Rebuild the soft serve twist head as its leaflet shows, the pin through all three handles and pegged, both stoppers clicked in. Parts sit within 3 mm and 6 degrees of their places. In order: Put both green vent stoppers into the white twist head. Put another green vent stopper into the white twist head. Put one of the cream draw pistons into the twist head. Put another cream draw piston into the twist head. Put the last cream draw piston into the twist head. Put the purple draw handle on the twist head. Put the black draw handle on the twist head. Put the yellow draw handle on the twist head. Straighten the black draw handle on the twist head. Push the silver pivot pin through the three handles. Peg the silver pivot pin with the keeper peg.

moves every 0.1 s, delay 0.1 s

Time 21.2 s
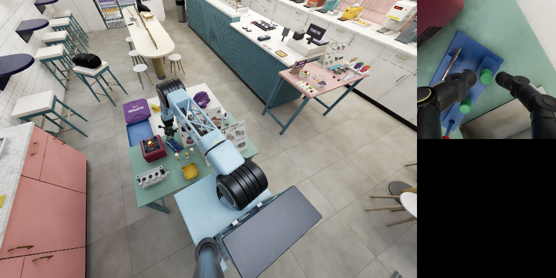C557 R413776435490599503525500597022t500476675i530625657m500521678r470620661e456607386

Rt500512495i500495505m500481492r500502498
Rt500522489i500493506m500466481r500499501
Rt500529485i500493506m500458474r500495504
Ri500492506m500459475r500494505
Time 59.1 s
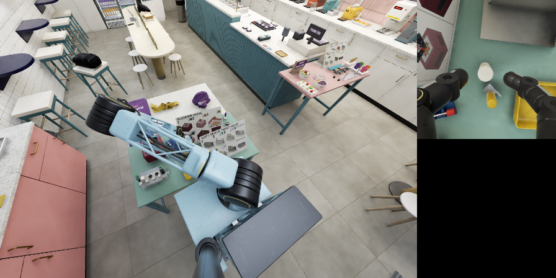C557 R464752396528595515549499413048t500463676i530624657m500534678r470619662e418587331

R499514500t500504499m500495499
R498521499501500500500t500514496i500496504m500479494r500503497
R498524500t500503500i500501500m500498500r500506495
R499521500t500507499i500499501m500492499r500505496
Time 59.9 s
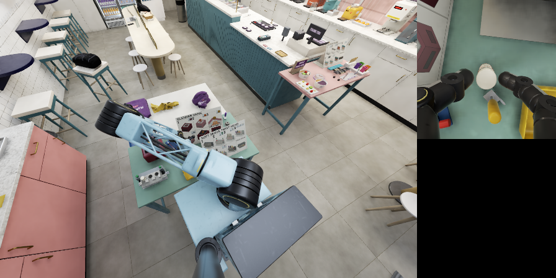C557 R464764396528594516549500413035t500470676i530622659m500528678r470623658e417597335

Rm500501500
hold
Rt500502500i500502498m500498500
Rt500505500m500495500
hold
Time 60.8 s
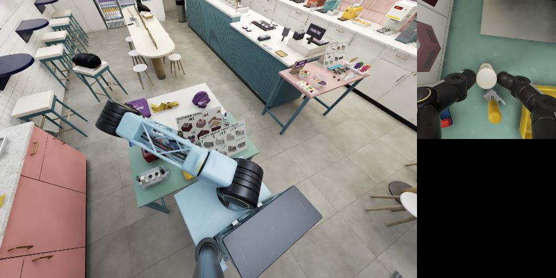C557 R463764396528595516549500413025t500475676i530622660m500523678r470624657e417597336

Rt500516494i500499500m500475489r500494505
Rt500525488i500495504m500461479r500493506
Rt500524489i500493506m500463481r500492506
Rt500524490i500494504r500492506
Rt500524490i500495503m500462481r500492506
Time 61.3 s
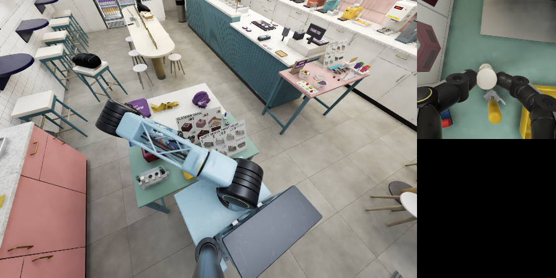C557 R463764396528595516549500413021t500477675i530614666m500521677r470617663e417597336

Rt500525489i500496503m500461480r500492505
Ri500492505r500492505
R500494500i500493504r500492505
R498486501i500497502r500492505
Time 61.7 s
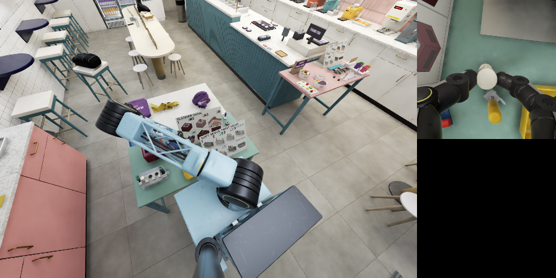C557 R463764396528595516549500413021t500477675i530606671m500521677r470607670e417596335

R494475502499498501500i500497501r500492505
R488466502499495501500
R484460503498491501500
R481461501497486501500i500496502
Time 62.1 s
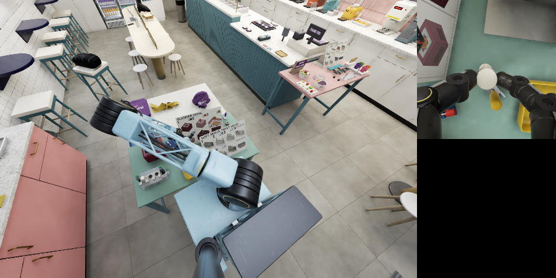C557 R461755397527595516552500415021t500477675i530602673m500521677r470599675e418589332

R479463500497482502500i500495502
R479466498497481502500
R478468496497481502500i500496502m500462481
R476471493497481502500
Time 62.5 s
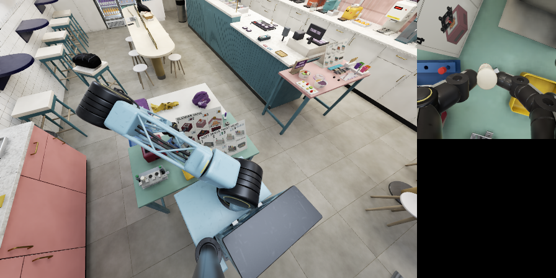C557 R452740397520596518570499429021t500477675i530597675m500521677r470598675e422573328

R473473490498481502500
R473476489499481502500
R472478486499481501500
R471481483499480501500
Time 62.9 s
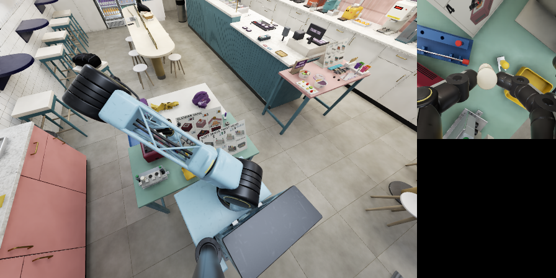C557 R442729393513597520587499450021t500477675i530595676m500521677r470598675e428559324

R469484481499480502500
R470487480500481502500
R471490478500481502500
R471493475500481501500
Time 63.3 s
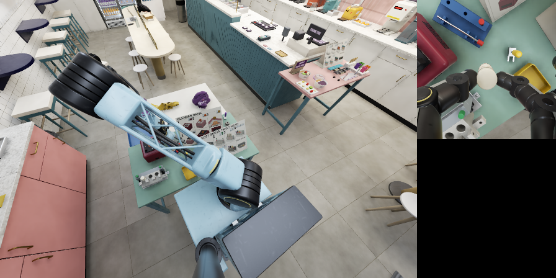C557 R428722385504597522598500479021t500477675i530595676m500521677r470598675e433549318

R471495474501481501500
R472498473501480501500
R474499472502480502500
R476502471502481502500
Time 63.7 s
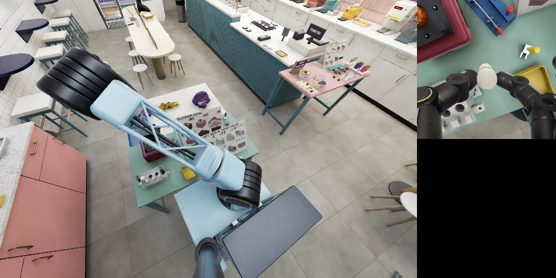C557 R417720376498597523600501503021t500477675i530595676m500521677r470598675e434547316

R477504469502481501500
R477506468502481501500
R479508467503481501500
R483510467504481501500
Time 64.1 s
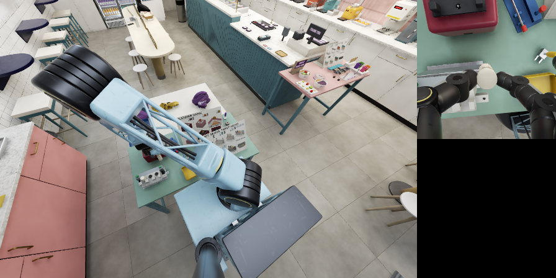C557 R407722364490596525595502530021t500477675i530595676m500521677r470598675e435545315

R487512464504482501500
R489514461503485501500
R494514462502490501500e488510487
R499513469e489509486
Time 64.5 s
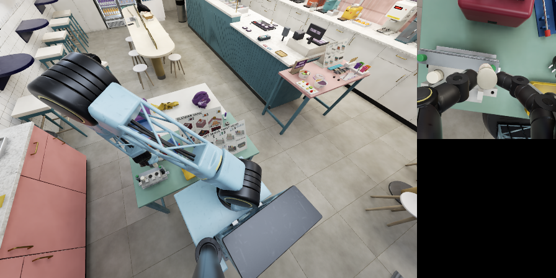C557 R401727350483595527585500553021t500477675i530595676m500521677r470598675e432548312

R501508479500498500500e493506491
R502504491
hold
hold
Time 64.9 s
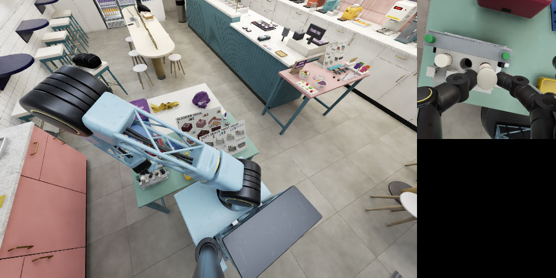C557 R401731340482595527582500557021t500477675i530595676m500521677r470598675e428551308

hold
R498501498500500499500
R497503498501500499500
R498507498501500499500
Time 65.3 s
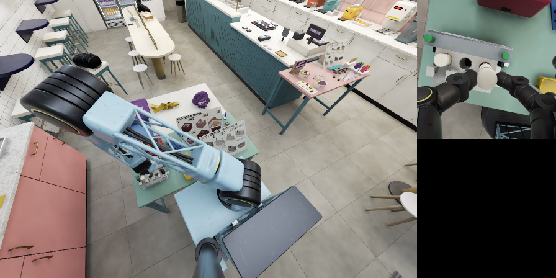C557 R400731340482595527582500557021t500477675i530595676m500521677r470598675e428551307

R499511499
R500512500
R500511500
R500510500
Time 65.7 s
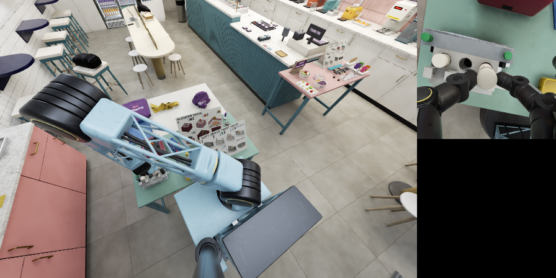C557 R400735340483595527582498557021t500477675i530595676m500521677r470598675e425556306

R501510500
R501512501
R500515501
R500520500
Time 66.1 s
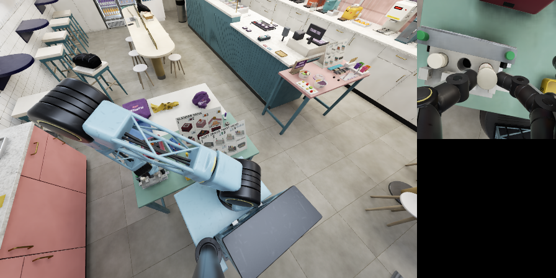C557 R400739340483595527582498557021t500477675i530595676m500521677r470598675e423559308

R500523500
R500522500
R500520500
R500516500
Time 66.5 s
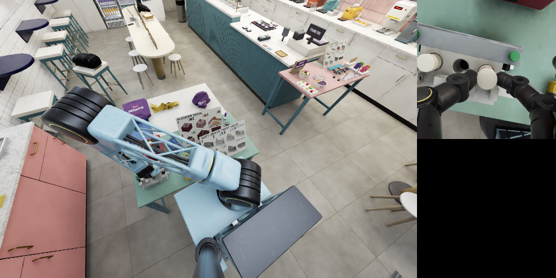C557 R400748340483595527582498557021t500477675i530595676m500521677r470598675e420567312

R500512500
R500508500
R500504500
R500501500
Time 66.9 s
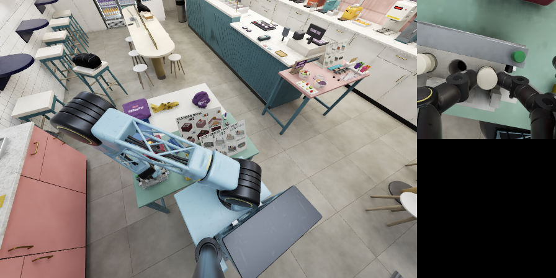C557 R400753340483595527582498557021t500477675i530595676m500521677r470598675e418572314

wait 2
Rt500512495m500479492
Rt500499500m500499500
Rm500501500
R500498500
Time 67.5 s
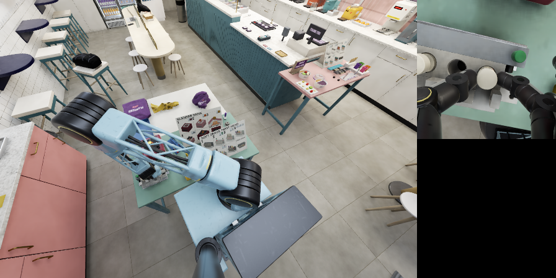C557 R400754340483595527582498557024t500476675i530595676m500523678r470598675e418573314

R501488501t500500499e503489491
R505477504t500499500m500500499e509478492
R517470512t500495500i500502499m500504500r500502499e517471507
R530471523500500499500t500493501i500515491m500507500r500514492e523470524
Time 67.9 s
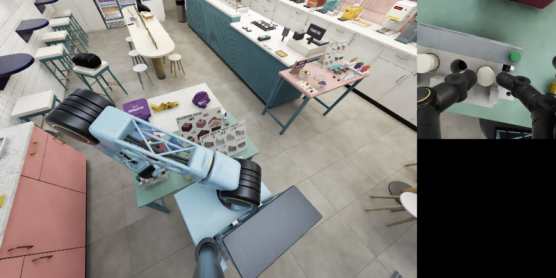C557 R402746342483595527582498557026t500475675i530595676m500524677r470598675e421565314

R538473533499498498500i500517491r500520487
R539474536498497497500t500495501i500516490r500518488
R539475538497496496500i500516489m500501501r500513489
R537475539496494495500i500512491r500508493
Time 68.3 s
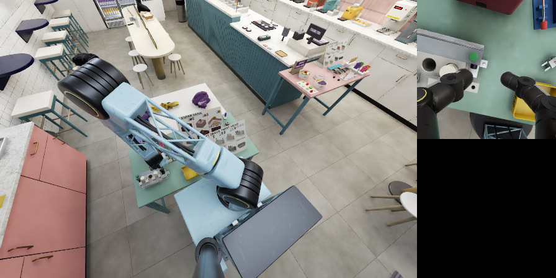C557 R418735355485596525580497560039t500468676i530615665m500530678r470619662e434554329

R537476541496493494500i500510492r500506495
R537476542496493494500
R537476542495493495500
R536477543495493495500
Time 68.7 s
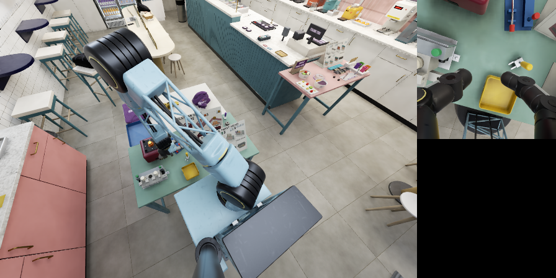C557 R431727369490598519574495567039t500468676i530624658m500530678r470625657e446546339

R536478544496493495500
R535478544496493496500
R535479543496493496500
R536479544496493497500
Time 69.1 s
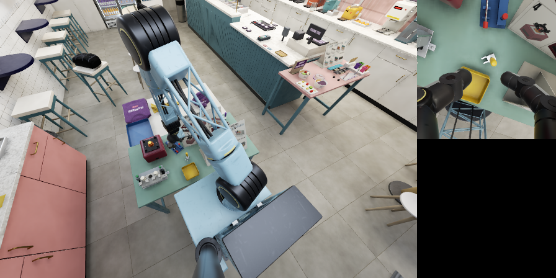C557 R446718387494599513566495575039t500468676i530624657m500530678r470625657e464538351

R537481544496493497500
R536481544496493498500
R536482544496493498500e547495523
R537483544497493499500e547497521
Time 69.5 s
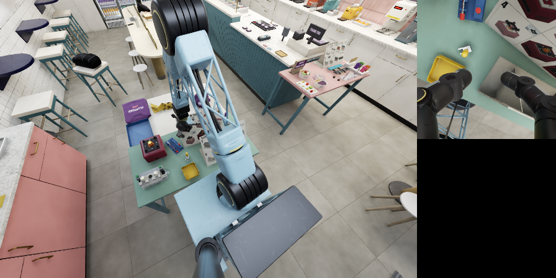C557 R460710404496600507558497581039t500468676i530624657m500530678r470625657e482534360

R538484544497493499500e546499519
R539485543497493500500
R539486544498493500500
R540488544498493501500
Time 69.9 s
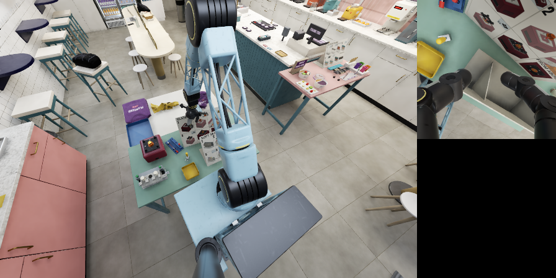C557 R478703424497600502548500588039t500468676i530624657m500530678r470625657e505534369

R540490543498493502500
R541491543499493502500
R542493542499493503500
R543495541500493503500
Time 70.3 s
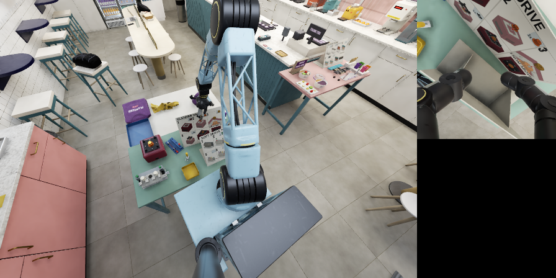C557 R492699439495600499540503592039t500468676i530624657m500530678r470625657e517536374

R545499540500493504500
R545501539500492504500e547520516
R547505538500493505500
R548508536501493505500
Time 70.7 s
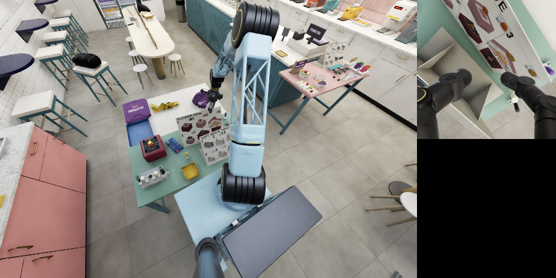C557 R510699455490599498530505595039t500468676i530624657m500530678r470625657e535543380

R549513532502493506500
R548517529502493506500
R549524524502494506500
R548529520502493506500
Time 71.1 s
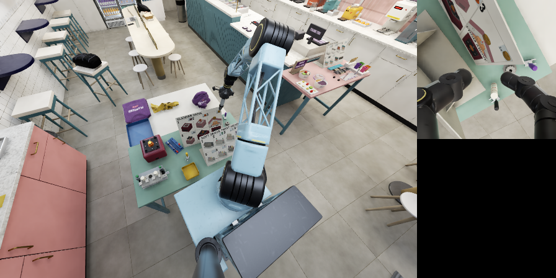C557 R532706469481598497518506598039t500468676i530624657m500530678r470625657e558558387

R547535514503493506500
R545538508504494507500
R542543502504494507500e550544500
R539545497503494507500
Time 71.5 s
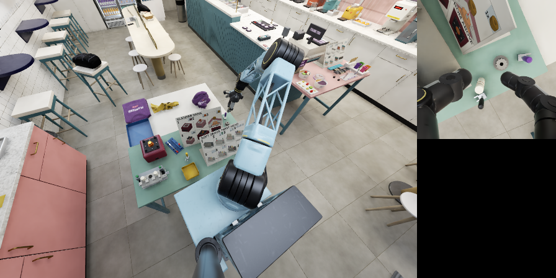C557 R550721473473596499508503600039t500468676i530624657m500530678r470625657e577575389

R536548492503495506500
R533548489503496504500
R527547486502497503500
R523543485
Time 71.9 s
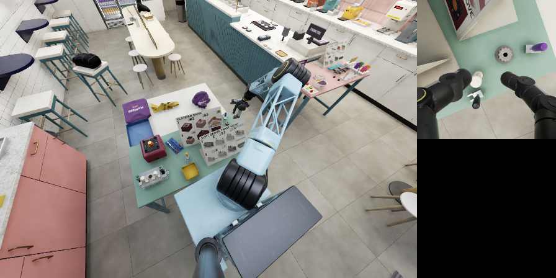C557 R562738469467594499501501600039t500468676i530624657m500530678r470625657e588589388

R518535487501500501500
R513525490
R507513495
hold
